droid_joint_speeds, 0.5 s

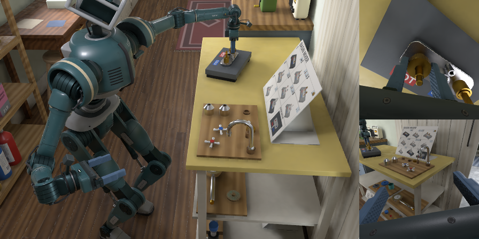R joints -14 34 51 105 124 -93 105, 333 -398 183, 52 85 -7, 84 -50 23, 110. L joints 45 83 -39 57 -98 93 -6, 353 693 93, 0 0 -100, 38 -93 0, 36. Torso joints 339. Base. Camera 899 -1010 952, -37 71 -60, 90 44 -5

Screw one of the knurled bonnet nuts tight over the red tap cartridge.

[0.00, 0.00, 0.00, 0.00, 0.00, 0.00, 0.00, 0.00, 0.01, 0.00, -0.01, -0.02, 0.01, 0.00, -1.99, 0.77, 0.000, 0.000, 0.000, 0.000]
